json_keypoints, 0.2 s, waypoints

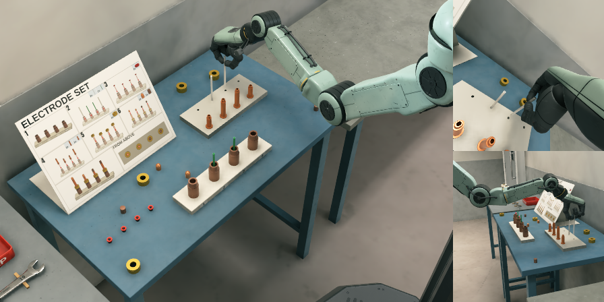R 748 -351 130, 9 -3 -99, 94 -32 10, 0, tips 22 44 128, 25 64 130, 8 52 82, -14 49 73. Base. Camera 103 1056 1402, 28 -62 -74, -91 -41 0
{"arm": {"points": [736.5, -347.4, 249.7, 738.5, -348.1, 129.3, 757.3, -354.5, 131.3], "thumb": [22.4, 44.1, 128.1], "index": [25.0, 64.3, 130.1], "middle": [8.5, 52.3, 81.9], "ring": [-13.8, 49.0, 73.2]}, "base": [0.0, 0.0, 0.000]}

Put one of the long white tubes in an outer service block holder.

{"arm": {"points": [727.9, -327.7, 282.5, 729.1, -328.1, 162.1, 748.4, -334.6, 164.1], "thumb": [22.8, 47.2, 126.3], "index": [25.7, 60.9, 128.3], "middle": [8.4, 52.3, 77.9], "ring": [-13.8, 50.0, 70.2]}, "base": [0.1, 0.0, 0.000]}
